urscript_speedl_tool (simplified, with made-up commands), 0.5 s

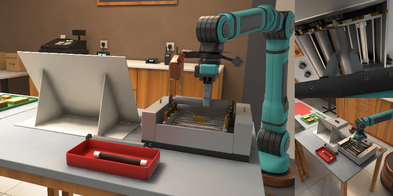R 196 186 823, 0 100 0, -33 0 -94, 27. Camera 296, 1 21 98, 100 -3 0

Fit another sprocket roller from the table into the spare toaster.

speedl(in_tool([-0.001, 0.003, 0.050, 0.00, 0.00, 0.00]), a=5)
rq_move(255)
